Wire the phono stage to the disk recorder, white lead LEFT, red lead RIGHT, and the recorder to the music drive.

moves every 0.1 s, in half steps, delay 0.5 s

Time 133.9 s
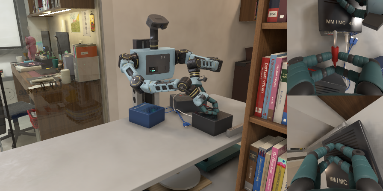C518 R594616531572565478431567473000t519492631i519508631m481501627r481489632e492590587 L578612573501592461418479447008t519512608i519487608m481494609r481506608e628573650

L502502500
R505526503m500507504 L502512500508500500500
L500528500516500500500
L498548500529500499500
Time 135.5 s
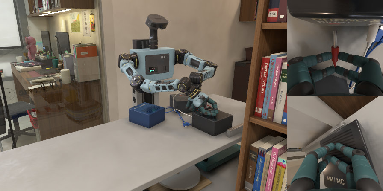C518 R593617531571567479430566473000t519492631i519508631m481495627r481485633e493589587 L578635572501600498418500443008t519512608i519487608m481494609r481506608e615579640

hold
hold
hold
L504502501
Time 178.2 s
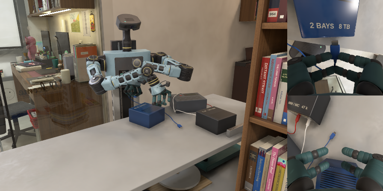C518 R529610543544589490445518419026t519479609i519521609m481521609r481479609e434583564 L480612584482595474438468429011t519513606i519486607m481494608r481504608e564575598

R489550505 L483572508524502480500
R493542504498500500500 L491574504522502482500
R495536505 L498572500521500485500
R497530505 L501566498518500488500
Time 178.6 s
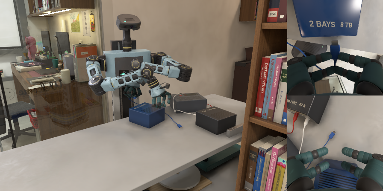C518 R529615542544589490445518419026t519479609i519521609m481521609r481479609e432585565 L478616585486597479435475428011t519513606i519486607m481494608r481504608e561576597

R497520505 L507544494
L510522491505500497500
L511506493
hold
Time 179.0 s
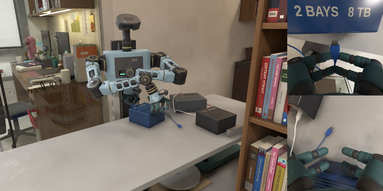C518 R527623543544589490445518419026t519479609i519521609m481521609r481479609e430589566 L477629586497600494433494426011t519513606i519486607m481494608r481504608e554580595

L502500500
hold
hold
hold
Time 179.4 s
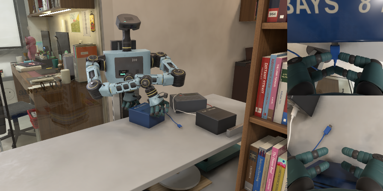C518 R527626543544589489445517419026t519479609i519521609m481521609r481479609e430591566 L478635584501600499433500426011t519513606i519486607m481494608r481504608e553582595

R499500502 L500498500
R497500503 L502498500
R495500505 L503498497
R495498505 L505500497
R495498505 L507500494
R494498508 L510498491
R492500510 L515498486
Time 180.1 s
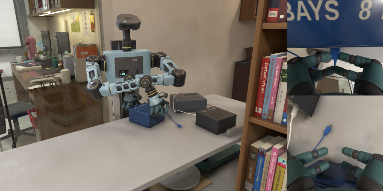C518 R527626543544589489445517419026t519479609i519521609m481521609r481479609e429591566 L479635584501600499433500426011t519513606i519486607m481494608r481504608e553582595

R490500511 L520500483
R488502511 L522500480
R493506506 L515500486
R500510502r500500501 L506502492
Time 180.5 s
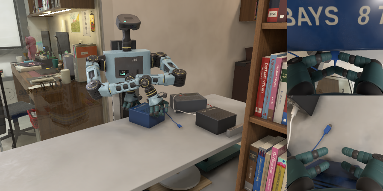C518 R526626544544589489444517419026t519479609i519521609m481521609r481479609e429591566 L479635583501600499432500426011t519513606i519486607m481494608r481504608e554582595

R504508499 L495500505
R505508497r500499502 L490500511
L490500511
Rr500499502
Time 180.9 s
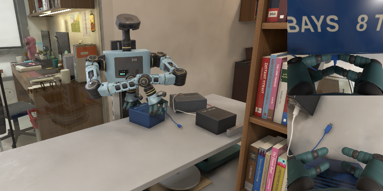C518 R525624544544589490444518419026t519479609i519521609m481521609r481479608e428591566 L481635582501600499432500426011t518513606i519486607m481494608r481504608e555582596

Rr500500501
Rr500501500
L496498507
R500498502
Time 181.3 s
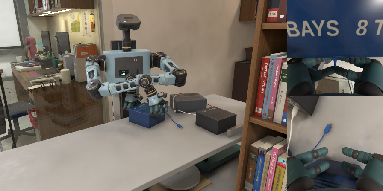C518 R526626544543590490444518419026t519479609i519521609m481521609r481479609e429591566 L480635582501600499433500426011t519513606i519486607m481494608r481504608e555582596

Rr500500499
hold
hold
hold
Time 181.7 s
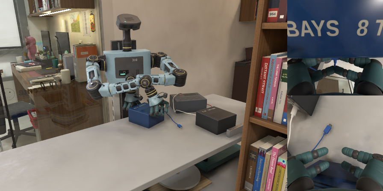C518 R526626544544589489445517419026t519479609i519521609m481521609r481479610e429591566 L480635582501600499433500426011t519513606i519486607m481494608r481504608e554582595

hold
R499488502 Li500524473m500523470r500477469
R499476502 Lt500489491i500518483m500516481r500484481
R499462502 Lt500501499i500503496m500498496r500503496
R498454500 Lt500509503i500492502m500484501r500517501
R495446495500504500500 Lt500510503i500490502m500482502r500520501
